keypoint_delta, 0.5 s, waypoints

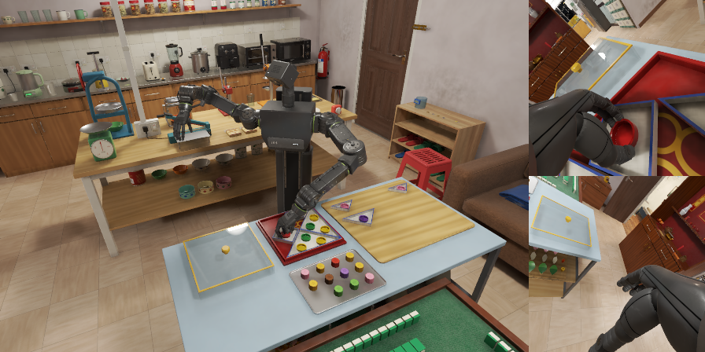R -404 601 1454, 0 100 0, -27 0 -96, 81, tips 13 -10 103, 18 89 104, 3 90 105, -11 90 102, -24 88 86. L 52 906 1062, -1 100 0, 95 1 32, 34, tips 13 -16 104, 20 -62 105, 5 -62 105, -8 -34 49, -17 -32 45. Base. Camera 934, -2 50 86, 100 4 0

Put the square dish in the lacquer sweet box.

R500500500500500500500500500 L499500500506500502498501498t500503500i500497500m500497500r500500500l500499501 B500500500
